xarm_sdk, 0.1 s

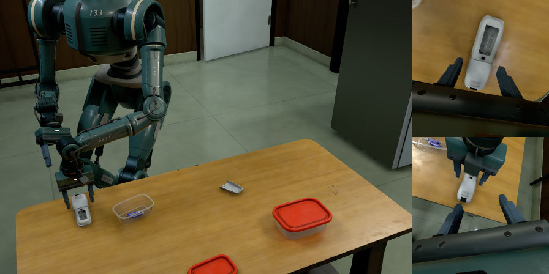R 432 57 639, 50 50 -71, 87 -30 40, 69. L 483 162 541, -1 0 -100, 74 -68 -1, 66. Base. Camera 1299 964 1385, -80 -34 -50, -38 92 -2
right.set_servo_cartesian([432.1, 57.2, 639.2, 150.6, -35.8, 88.9])
right.set_gripper_position(533)
left.set_servo_cartesian([483.3, 161.6, 540.8, -179.7, 0.6, 47.4])
left.set_gripper_position(508)
base.move(0.0, 0.0, 0.0)

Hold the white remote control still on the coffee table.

right.set_servo_cartesian([431.9, 57.3, 640.2, 138.2, -18.7, 115.4])
left.set_servo_cartesian([479.7, 175.9, 583.8, -179.2, 0.8, 58.4])
